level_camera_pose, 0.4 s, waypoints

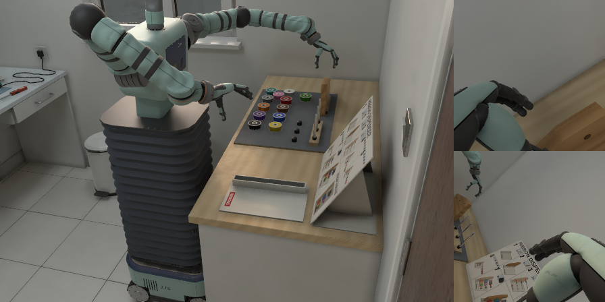R 2 535 1169, 44 87 24, 76 -50 42, 81, tips 13 -10 103, 18 89 104, 3 90 105. L 408 662 1838, -1 96 -27, -98 5 21, 60, tips 13 -3 105, 18 -76 106, 3 -76 105. Base. Camera 875, -2 51 86, 100 5 0
R501634542544587524576450542081t500500500i500500500m500500500 L602665710499596473402505521060t500500500i500500500m500500500 B500500500

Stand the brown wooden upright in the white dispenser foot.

L606674717495598482404500528060
